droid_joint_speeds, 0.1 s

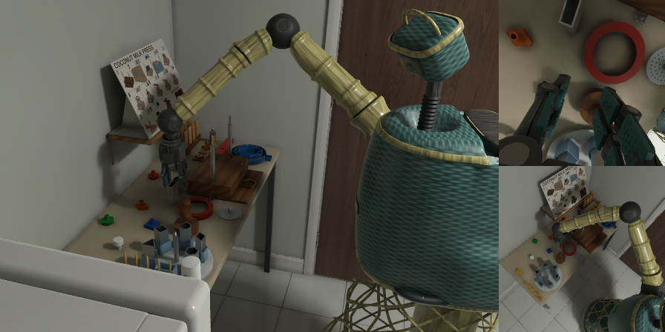R joints 132 20 23 93 -42 -53 -53, 813 -228 168, 0 -4 -100, -99 11 0, 41. Torso joints 581. Camera 427 1236 1005, 7 -89 -46, -100 -9 2

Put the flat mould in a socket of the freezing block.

[-0.13, 0.33, -0.11, -0.25, 0.02, 0.02, -0.29, 0.64, 0.000]
